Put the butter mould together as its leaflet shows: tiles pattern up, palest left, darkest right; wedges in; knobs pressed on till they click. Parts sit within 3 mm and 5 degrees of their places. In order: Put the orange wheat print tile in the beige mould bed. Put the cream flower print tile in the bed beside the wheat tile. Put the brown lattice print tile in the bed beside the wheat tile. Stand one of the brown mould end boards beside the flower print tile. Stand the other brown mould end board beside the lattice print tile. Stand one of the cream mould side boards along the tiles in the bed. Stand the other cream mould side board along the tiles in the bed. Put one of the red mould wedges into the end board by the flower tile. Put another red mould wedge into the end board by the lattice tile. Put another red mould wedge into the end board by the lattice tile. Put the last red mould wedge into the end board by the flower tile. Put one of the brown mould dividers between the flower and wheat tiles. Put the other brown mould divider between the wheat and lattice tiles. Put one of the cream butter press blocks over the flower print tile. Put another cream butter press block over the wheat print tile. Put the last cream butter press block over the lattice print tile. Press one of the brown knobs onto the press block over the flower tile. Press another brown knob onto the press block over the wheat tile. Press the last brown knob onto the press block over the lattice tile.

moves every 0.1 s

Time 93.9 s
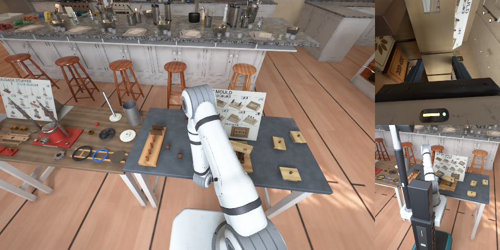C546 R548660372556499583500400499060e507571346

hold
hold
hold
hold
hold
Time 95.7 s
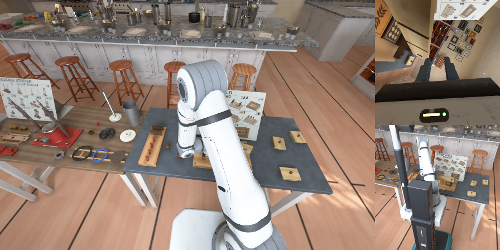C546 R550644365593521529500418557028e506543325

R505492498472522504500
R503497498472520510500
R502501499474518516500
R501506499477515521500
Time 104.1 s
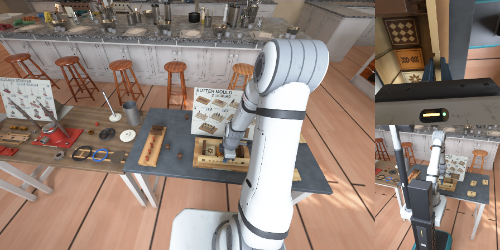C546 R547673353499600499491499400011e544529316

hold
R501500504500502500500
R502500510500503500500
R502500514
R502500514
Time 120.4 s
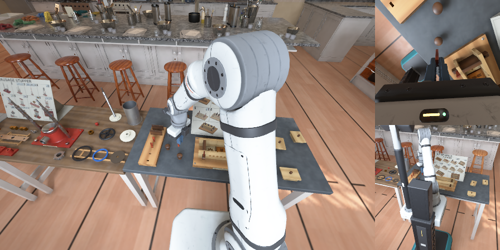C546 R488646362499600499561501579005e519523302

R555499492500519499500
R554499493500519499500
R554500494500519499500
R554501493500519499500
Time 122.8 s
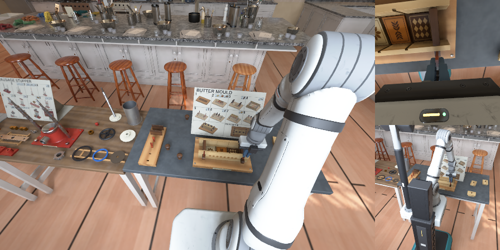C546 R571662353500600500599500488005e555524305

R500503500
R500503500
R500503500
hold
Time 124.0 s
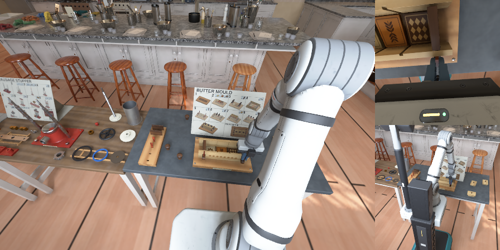C546 R572669353500600500599500488005e557528311

hold
hold
hold
R500500499500500500510
hold
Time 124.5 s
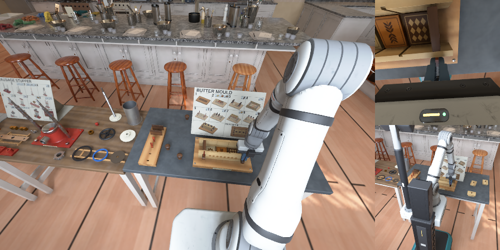C546 R571670353500600500599500488005e558528312

hold
hold
hold
hold
R500491500
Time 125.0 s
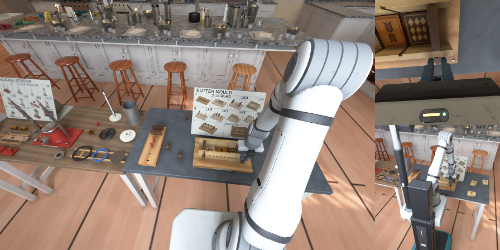C546 R571670353500600500599500488015e558528312

R498483501500500500505
R488479504500504500500
R476481507500509500500
R463487512500514500500
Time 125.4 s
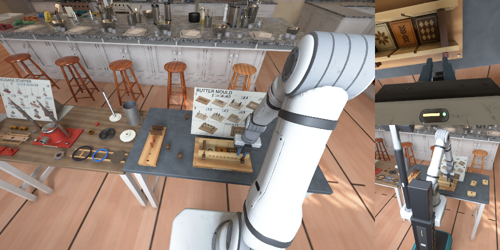C546 R564662355500600500598500479020e553524307

R454494514500517500500
R450498515500518500500
R450499515500518501500
R449500516500519501500
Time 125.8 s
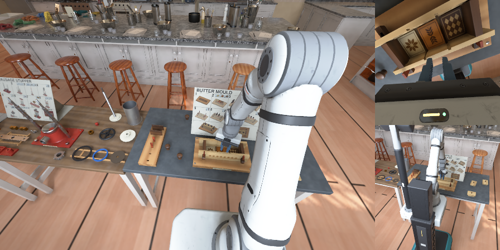C546 R546660361501600500590499457020e542524309

R449500516500519501500
R448500516500519501500
R448500516500519501500
R448500516500519501500
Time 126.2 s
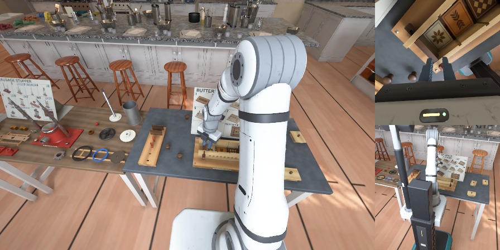C546 R521660368500600499572499431020e532527312

R449501516500518500500
R450500516501518500500
R450500515501519501500
R449500515500519501500
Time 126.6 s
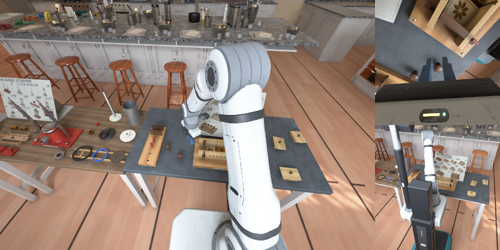C546 R502660374501600500554499416020e521531316

R449500516500519501500
R448500516500519501500
R449500516500519501500
R449500516501518500500
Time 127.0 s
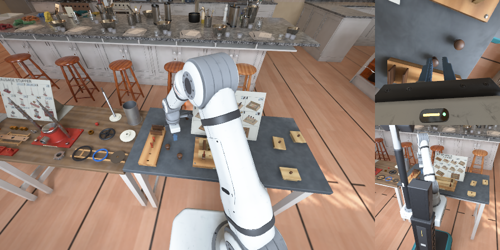C546 R480661380500600499528499404020e510537320

R450500516501518500500
R450501515500518501500
R451504515500518501500
R456509514500516501500
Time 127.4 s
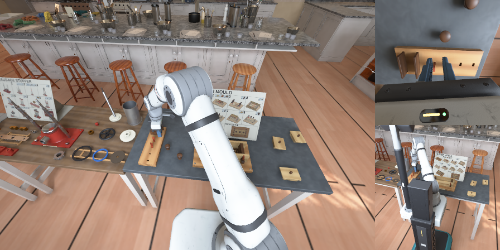C546 R456662387500600499498499400020e498546324

R464513511501513500500
R479515506501508500500
R492514502
R499508501500501501500
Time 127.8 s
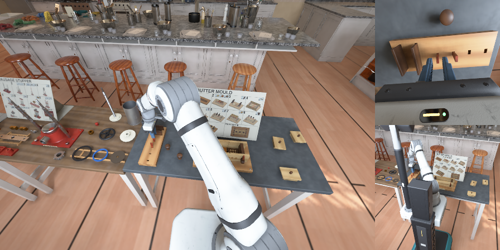C546 R448667390500600499488499401020e492555328

R500503500
hold
hold
hold
hold
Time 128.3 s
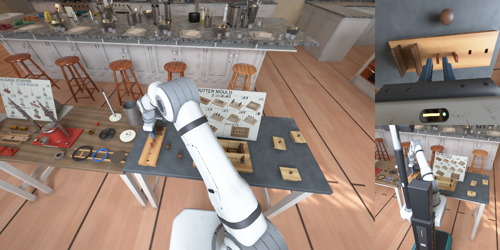C546 R448668390500600499488499401020e492555328

R500507500
R500515500
R500518500
R500516500
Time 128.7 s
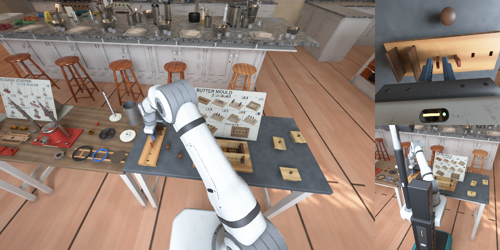C546 R448674390500600499488499401020e491558329

R500509499
hold
hold
R500500500500500500480
hold
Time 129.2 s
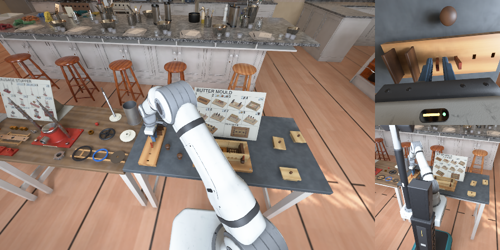C546 R448676390500600499488499401020e490559330

hold
hold
hold
hold
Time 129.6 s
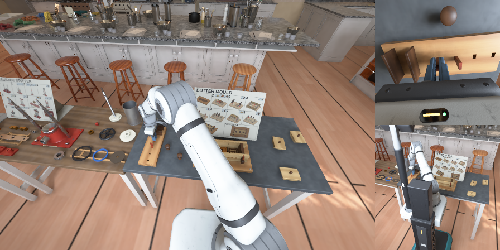C546 R448676390500600499488499401005e490559330

hold
hold
R500490500
R501480500
R503469499500499500500
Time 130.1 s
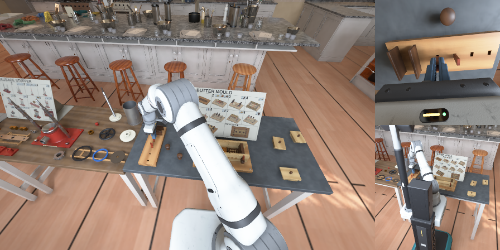C546 R448672390500600499488499401005e491557329

R507462499500497500500
R519459499500493500500
R533462499500488500500
R545473498499484499500
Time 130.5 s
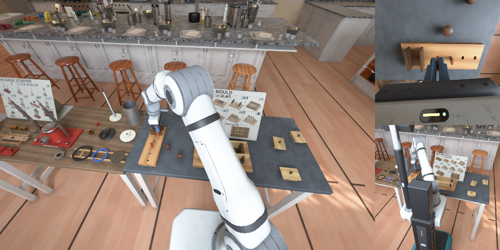C546 R458654389499600500501500400005e499546324

R552485497499482499500
R555494497500481500500
R556498497500480500500
R556500497500480499500
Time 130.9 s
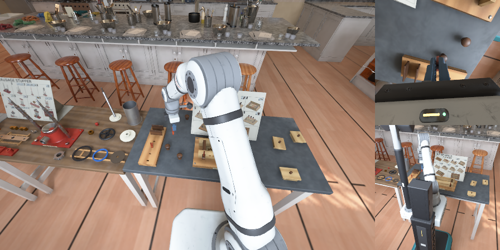C546 R479651389499600500526500404005e511537321

R556500498500480499500
R557500497500480499500
R557500497500480499500
R555500497500480500500
